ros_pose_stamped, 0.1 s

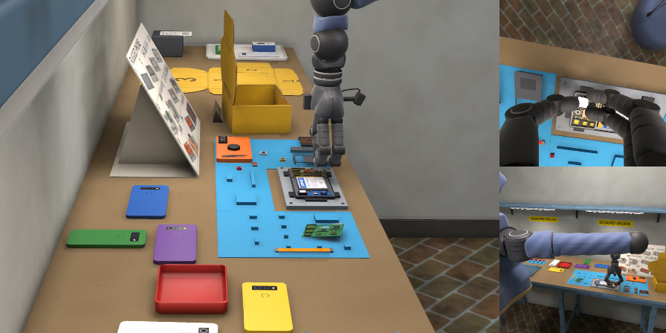R 725 -482 36, 0 0 -100, -37 93 0, 9, tips 0 -17 159, 15 15 160, -15 15 160. Base. Camera 514 1229 622, 20 -92 -33, -97 -22 3
pose: {position: {x: 0.7251, y: -0.4823, z: 0.0357}, orientation: {x: 0.190, y: -0.982, z: 0.001, w: 0.001}}
gripper: {position: 0.0092}
thumb: {thumb_x: 0.0000, thumb_y: -0.0168, thumb_z: 0.1590}
index: {index_x: 0.0152, index_y: 0.0153, index_z: 0.1601}
middle: {middle_x: -0.0152, middle_y: 0.0145, middle_z: 0.1600}
base: {forward: 0.0000, left: 0.0000, turn_left: 0.000}

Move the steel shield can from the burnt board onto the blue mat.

pose: {position: {x: 0.7259, y: -0.4828, z: 0.0327}, orientation: {x: 0.189, y: -0.982, z: 0.000, w: 0.002}}
gripper: {position: 0.0089}
thumb: {thumb_x: 0.0000, thumb_y: -0.0162, thumb_z: 0.1591}
index: {index_x: 0.0152, index_y: 0.0154, index_z: 0.1600}
middle: {middle_x: -0.0152, middle_y: 0.0146, middle_z: 0.1600}
base: {forward: 0.0000, left: -0.0001, turn_left: 0.000}
